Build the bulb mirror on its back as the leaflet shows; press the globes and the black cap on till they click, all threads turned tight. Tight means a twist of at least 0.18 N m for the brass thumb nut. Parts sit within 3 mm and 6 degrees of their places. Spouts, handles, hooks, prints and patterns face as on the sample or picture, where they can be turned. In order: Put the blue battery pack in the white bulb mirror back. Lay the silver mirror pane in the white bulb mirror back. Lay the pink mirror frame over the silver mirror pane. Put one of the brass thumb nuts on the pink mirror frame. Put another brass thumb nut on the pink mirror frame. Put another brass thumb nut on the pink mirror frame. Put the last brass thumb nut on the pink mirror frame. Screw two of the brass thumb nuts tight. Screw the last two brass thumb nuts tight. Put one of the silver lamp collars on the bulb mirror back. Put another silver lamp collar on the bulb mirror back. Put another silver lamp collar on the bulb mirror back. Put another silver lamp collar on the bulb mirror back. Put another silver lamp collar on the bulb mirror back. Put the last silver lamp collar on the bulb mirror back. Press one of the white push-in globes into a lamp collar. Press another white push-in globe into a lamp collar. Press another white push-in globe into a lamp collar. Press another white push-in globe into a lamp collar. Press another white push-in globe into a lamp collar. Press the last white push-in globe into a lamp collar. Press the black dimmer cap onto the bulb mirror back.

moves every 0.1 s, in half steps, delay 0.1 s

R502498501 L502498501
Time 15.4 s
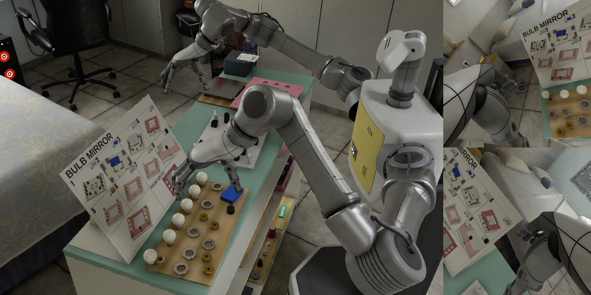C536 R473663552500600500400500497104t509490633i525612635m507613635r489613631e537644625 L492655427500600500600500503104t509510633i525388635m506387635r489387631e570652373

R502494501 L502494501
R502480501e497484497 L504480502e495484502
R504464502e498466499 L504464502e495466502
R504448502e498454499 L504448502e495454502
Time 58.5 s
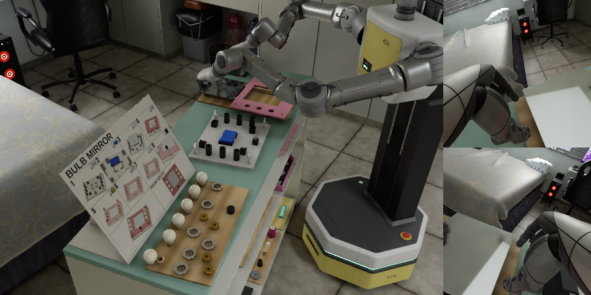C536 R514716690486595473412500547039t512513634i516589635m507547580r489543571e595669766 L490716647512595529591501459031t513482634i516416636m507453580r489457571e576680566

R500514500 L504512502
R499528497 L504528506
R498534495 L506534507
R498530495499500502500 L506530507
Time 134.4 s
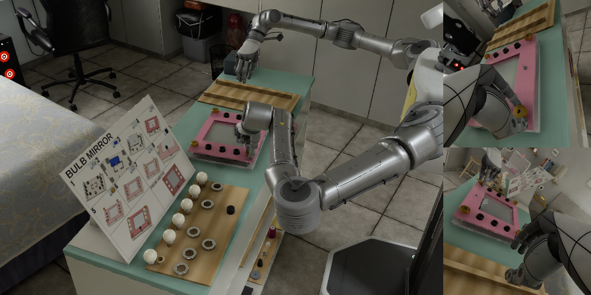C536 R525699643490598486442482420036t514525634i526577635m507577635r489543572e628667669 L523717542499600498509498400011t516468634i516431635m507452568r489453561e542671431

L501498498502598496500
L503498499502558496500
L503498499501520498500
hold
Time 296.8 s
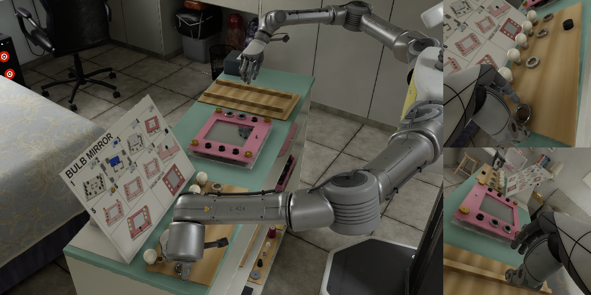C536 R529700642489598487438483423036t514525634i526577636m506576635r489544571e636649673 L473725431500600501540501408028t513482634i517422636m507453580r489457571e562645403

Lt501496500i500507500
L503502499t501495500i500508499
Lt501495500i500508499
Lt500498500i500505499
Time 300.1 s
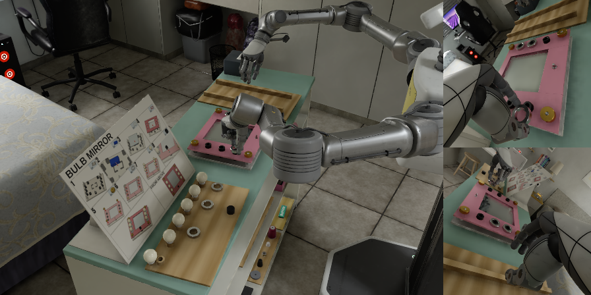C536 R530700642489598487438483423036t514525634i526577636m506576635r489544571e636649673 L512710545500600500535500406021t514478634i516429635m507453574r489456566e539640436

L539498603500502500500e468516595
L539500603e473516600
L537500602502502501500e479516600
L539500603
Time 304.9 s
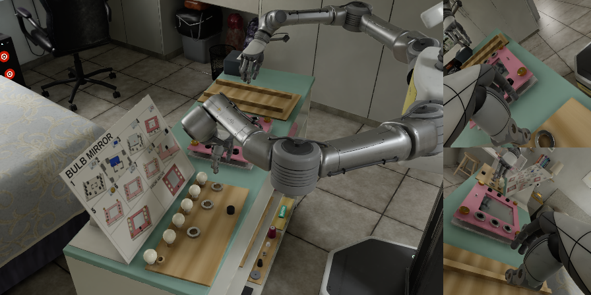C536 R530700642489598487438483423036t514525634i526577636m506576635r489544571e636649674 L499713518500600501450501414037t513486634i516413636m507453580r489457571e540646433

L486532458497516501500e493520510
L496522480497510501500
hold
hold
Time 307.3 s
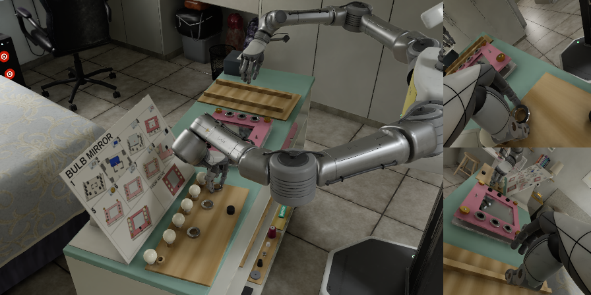C536 R530700642489598487438483423036t514525634i526577636m506576635r489544571e636650674 L497725511501600501441502419021t514478634i516429636m507453580r489457571e539654434

Lt500495499i500506498m500500497r500500497
L503500499t500495499m500500496
L503484499500498500500t500495499i501505499r500500497
L502464501500492500500t500495499m500500497r500499497
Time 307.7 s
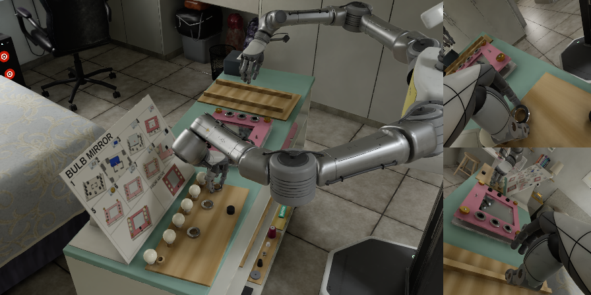C536 R530700642489598487438483423036t514525634i526577636m506576635r489544571e636650674 L497725511501600501441501419021t514478634i516429635m507453577r489456568e539654434

L500444509500482500500
L500436520500472500500t500495499m500500497r500499498e502466495
L496438538500466500500e501462503
L492446551500464500500
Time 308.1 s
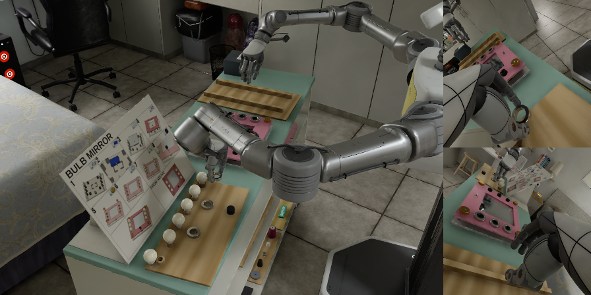C536 R530699642489598487438483423036t514525634i526577636m506576635r489544571e636649674 L496714514501600501454501411021t514478634i517429636m507453574r489455566e541649432

L489456563500464500500
L490464570500464500500
L489474574501462503500
L490480577501462503500e487480538
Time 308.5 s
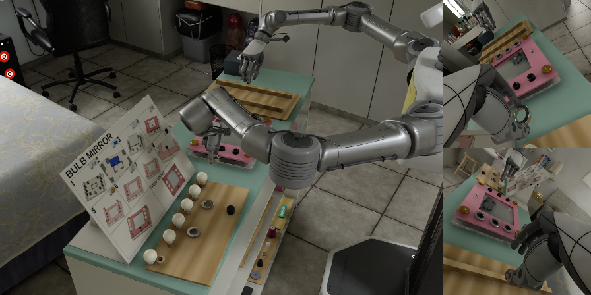C536 R530700642489598487438483423036t514525634i526577636m506576635r489544571e636649674 L494706527501600500479500402021t514478634i517429636m507453573r489455565e539643435

L490488577501462503500e483480547
L490494577499464502500e482484554
L490502577500464500500e483488556
L490510575502462501500
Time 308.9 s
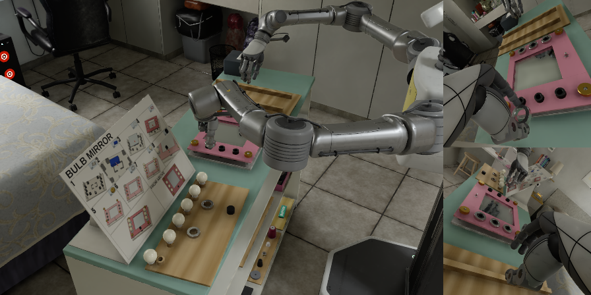C536 R530700642489598487438483423036t514525634i526577636m506576635r489544571e636649674 L491704544501600500505500400021t514478634i517429636m507453573r489455565e536639444

L489522568501464503500
L492532556501468503500
L496536533501478503500
L500538511501488503500
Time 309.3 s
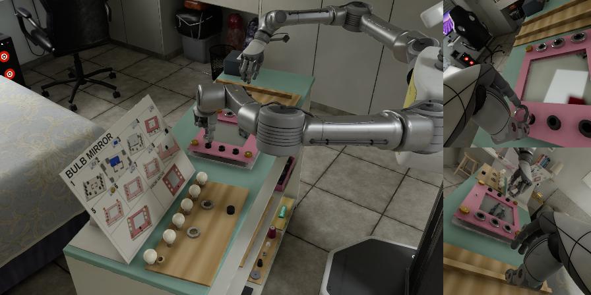C536 R530700642489598487438483423036t514525634i526577636m506576635r489544571e636649674 L489709557501600500529500404021t514478634i517429636m507453573r489455565e534638455

L501526498
hold
hold
hold
L503506499
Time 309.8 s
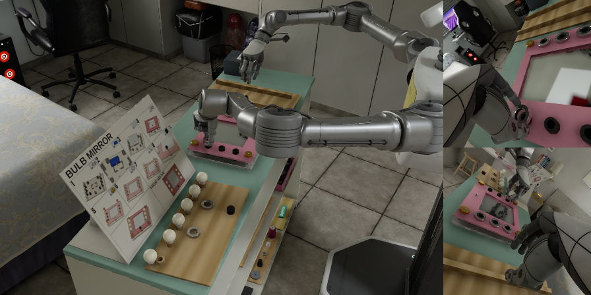C536 R530700642489598487438483423036t514525634i526577636m506576635r489544571e636649674 L488713558500600500532500405021t514478634i517429636m507453573r489455565e533640456

L501512498
L501518498
L502518496
L503512497
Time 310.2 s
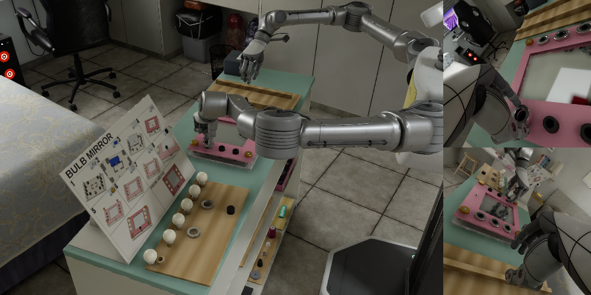C536 R530700642489598487438483423036t514525634i526577636m506576635r489544571e636649674 L488716558500600500532500405021t514478634i517429636m507453573r489455565e533641456

hold
hold
Lt500496500i500503499
Lt500499500i500501500
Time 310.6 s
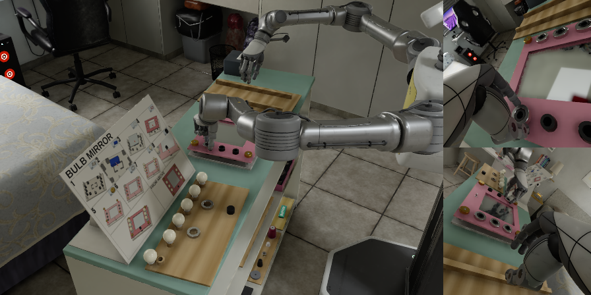C536 R530700642489598487438483423036t514525634i526577636m506576635r489544571e636649674 L488717557500600500532500405021t514478634i517429636m507453573r489455565e533642456

L503498499500502500500t500501500i500499500
hold
Lt500501500i500499500
L501496498t500501500i500499500
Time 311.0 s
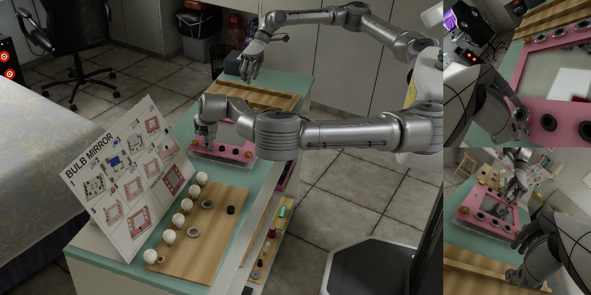C536 R530700642489598487438483423036t514525634i526577636m506576635r489544571e636649674 L488717558500600500531500405023t514480634i517428636m507453573r489455565e533642456

L501478498500498500500t500503500i500496500e500484509
L502456495500494500500t499506500i500491500m500500502r500501502e503470503
L501442478500482500500t499508500i500486500r500501504e508466482
L498438455500472500500t499507500m500500505r500501504
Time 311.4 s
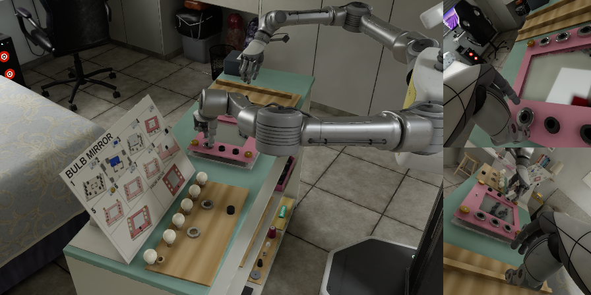C536 R530700642489598487438483423036t514525634i526577636m506576635r489544571e636650674 L488712557500600500534500406030t513484634i517422636m507453574r489456566e533639456

L495450432500464500500t500503500m500500505r500500504
L494462421500462500500
L493474413500462500500t500498500m500500502
L492480411500462500500m500500501
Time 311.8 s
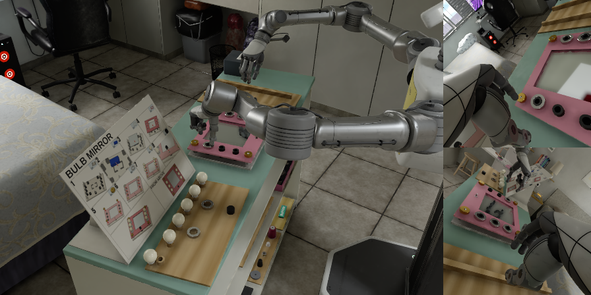C536 R530700642489598487438483423036t514525634i526577636m506576635r489544571e636649674 L487702543500600500557500418039t512488634i517413636m507453579r489456571e537633444

L493484409500460500500t500498500
L495486410498462499500e528490447
L493492409498462499500t500499500e528490451
L493494409500462500500e528496453
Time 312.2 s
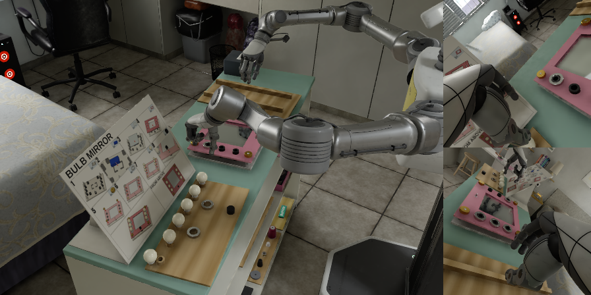C536 R530700642489598487438483423036t514525634i526577636m506576635r489544571e636649674 L485699524500600500578500437037t513486634i517413636m507453580r489456571e544631431

L493498409500462500500e529498454
L493500409498462499500
L495504410498460499500
L494504412500460500500
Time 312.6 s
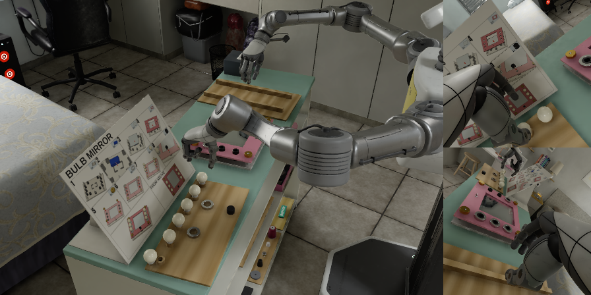C536 R530700642489598487438483423036t514525634i526577636m506576635r489544571e636650674 L483699505500600500592500461037t513486634i517413636m507453580r489456571e551630420

L492508411500462500500
L493512409498462499500
L494516412498462499500
L493520413500462500500e518502480
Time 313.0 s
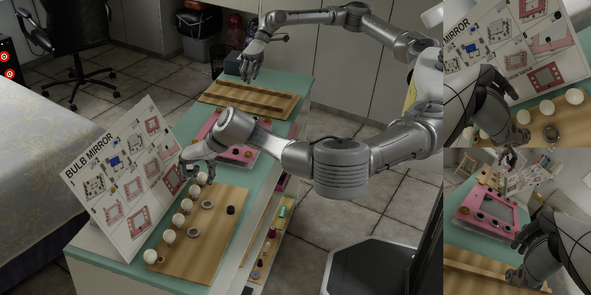C536 R530700642489598487438483423036t514525634i526577636m506576635r489544571e636650674 L481701486500600500599500489037t513486634i517413636m507453580r489456571e557631412

L492526415499462502500
L493534418497462501500
L496546430498462499500
L497552444500466500500
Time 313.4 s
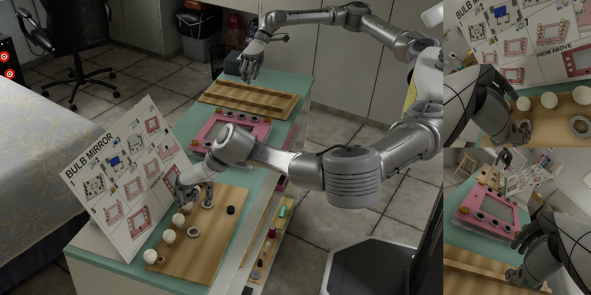C536 R530700642489598487438483423036t514525634i526577636m506576635r489544571e636649674 L479708469500600500599500517037t513486634i517413636m507453580r489456571e561632407

L500550467500476500500
L501542487497486501500
L503524499497494501500
L502508501500498500500
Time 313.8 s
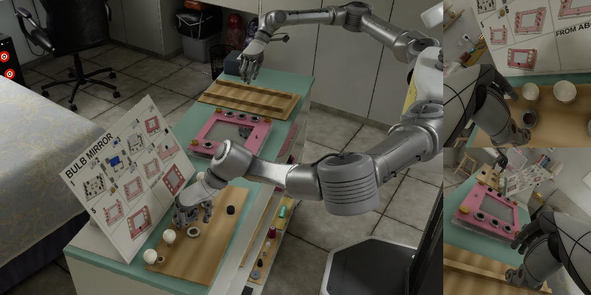C536 R530700642489598487438483423036t514525634i526577636m506576635r489544571e636649674 L479718463500600500595500532037t513486634i517413636m507453580r489456571e560636407

hold
hold
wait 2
L502508501499500502500t500499500i499503500
L503518499498500504500t501497500i500505500
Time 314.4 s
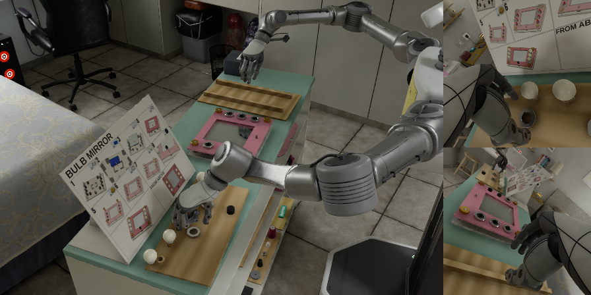C536 R530700642489598487438483423036t514525634i526577636m506576635r489544571e636649674 L479718463500600500595500532037t513486634i517413636m507453580r489456571e560637407

L503526499i500505500
L503528499t500497500i500506500e490510508
L502524501t501497500i500506500
L502514501i500506500
